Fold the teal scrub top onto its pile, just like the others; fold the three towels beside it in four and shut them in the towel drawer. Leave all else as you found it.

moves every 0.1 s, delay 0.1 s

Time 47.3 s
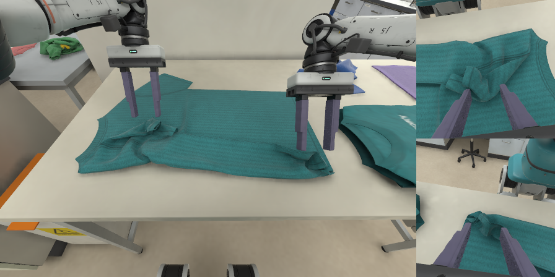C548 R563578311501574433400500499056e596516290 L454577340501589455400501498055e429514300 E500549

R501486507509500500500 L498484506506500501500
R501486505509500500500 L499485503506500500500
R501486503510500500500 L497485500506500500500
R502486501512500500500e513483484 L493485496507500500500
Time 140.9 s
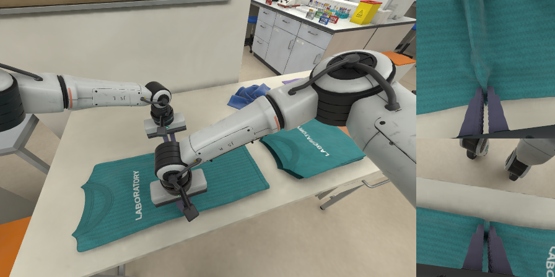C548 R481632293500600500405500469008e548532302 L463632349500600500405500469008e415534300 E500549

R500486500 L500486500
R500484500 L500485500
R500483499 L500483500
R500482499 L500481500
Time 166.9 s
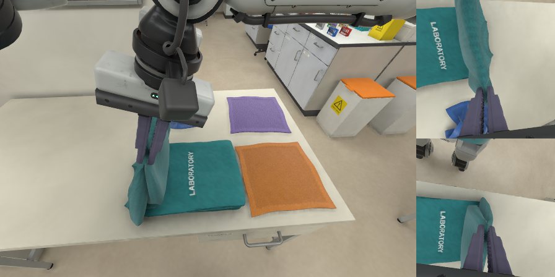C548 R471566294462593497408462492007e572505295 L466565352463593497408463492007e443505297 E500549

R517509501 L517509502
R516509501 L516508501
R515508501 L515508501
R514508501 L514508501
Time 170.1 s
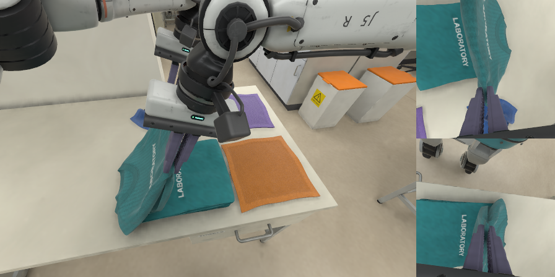C548 R478574293463593493409462485007e578511296 L468574351463593494408463485007e445508298 E500549

R490500497500497500500 L483500496500496500500 B500500480
R489500497501496500500 L481499496499496500500 B500500479
R489500497501496500500 L481499495499496500500 B500500478
R489499497500496500500 L481500494500496501500 B500500477
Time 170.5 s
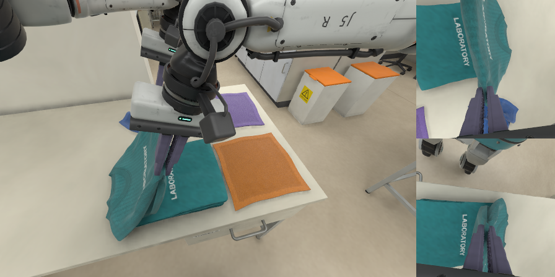C548 R474574292464593492409463480007e574511298 L462574350464593492409463480007e438507297 E500549

R488499496500496501500 L480500494500496501500 B500500477
R488500496500496501500 L479500493500496500500 B500500476
R488500495500496500500 L479499493500495500500 B500500476
R488500495500496500500 L479499492499495500500 B500500476
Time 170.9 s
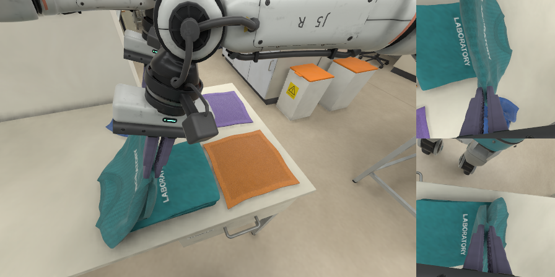C548 R469574291464593490411463474007e569512299 L453574347464593490411463474007e429505296 E500549

R487500494500495500500 L478500492499495500500 B500500476
R487500494500495500500 L478500491500496500500 B500500476
R488500494500495500500 L479500491500496500500 B500500476
R488499494500496501500 L479499491500495500500 B500500476
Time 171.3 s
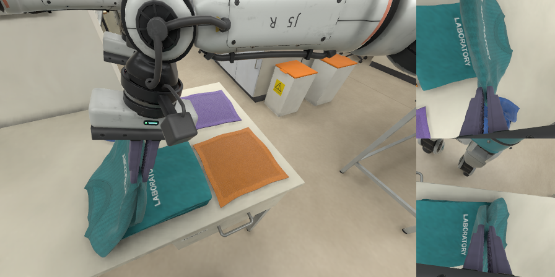C548 R463574288465593487413463468007e562512300 L443574343465593487413463468007e420504294 E500549

R488499494500496501500 L479500490500495501500e483495492 B500500476
R488500494500495500500 L479500490499495501500e483495490 B500500476
R488500494500495500500 L480499490499495500500 B500500477
R488500494500496500500 L480500489500496500500 B500500477
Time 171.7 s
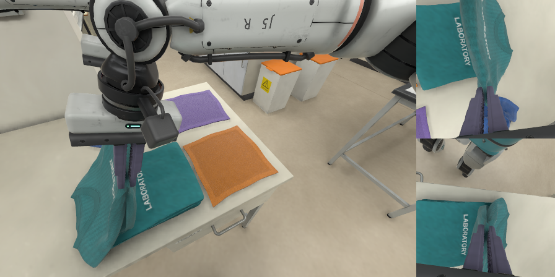C548 R457574285466593484416463461007e555513300 L433574338466593484416462461007e410502290 E500549

R489500493500496500500 L480500489500496500500 B500500478
R489500493500496501500 L481499489500495500500 B500500479
R489500493500496501500 L482500489499495500500 B500500480
R490500493500496500500 L482500489499496500500 B500500480
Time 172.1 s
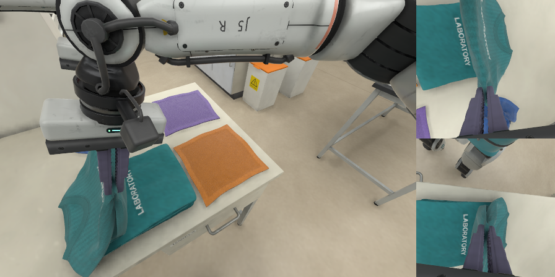C548 R452574282467593482419462455007e550514299 L424574333468593482419463455007e402502286 E500549

R491500494500496500500 L483500489500496500500 B500500481
R491499494499496500500 L484499489500496501500 B500500483
R491499494499496500500 L485500490500497501500 B500500484
R492500493500496500500 L486500491500497500500 B500500485
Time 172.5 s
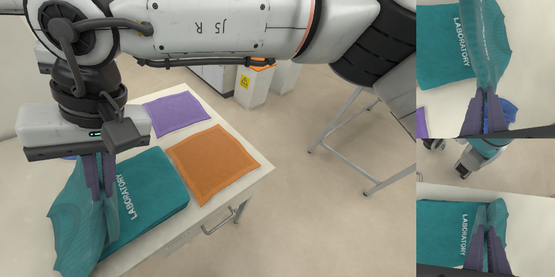C548 R449574280468593480421463451007e546515299 L418574329468593480421462451007e397502282 E500549

R493500494500497501500e492498498 L487500491499497500500 B500500486
R493500495500498501500 L488499491499497500500 B500500487
R494500496500498500500 L490500491500497500500 B500500489
R494500495500497500500 L491500492500497500500e492498491 B500500491
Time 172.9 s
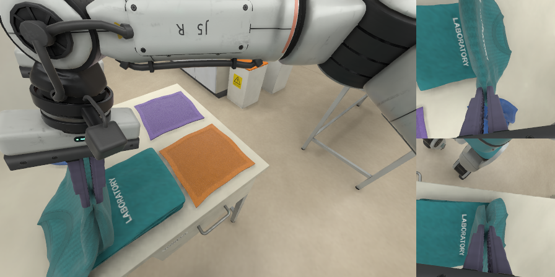C548 R446574277469593479424462448007e542514298 L412574325469593479424463447007e392503278 E500549

R495500495 L491500493e494497492 B500500492
R496499496500498500500 L493499494500498500500 B500500493
R497499497 L494500495 B500500494
R497500498500499500500 L495500496 B500500496
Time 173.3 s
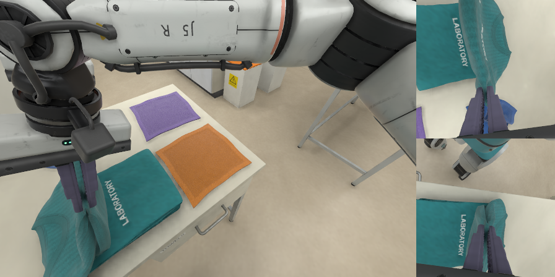C548 R444574275470593478426463445007e539515297 L409574322470593478425463445007e388502275 E500549

R497500498 L496500496499499501500
R498500498500499501500 L496499497
L497499498500499500500
R499500499
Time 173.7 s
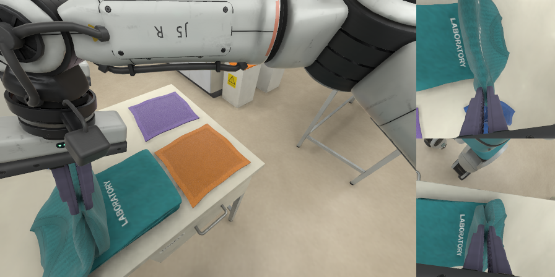C548 R443574275470593477427462444007e538515297 L407574321470593477426462444007e387502274 E500549

L499500499
hold
hold
hold
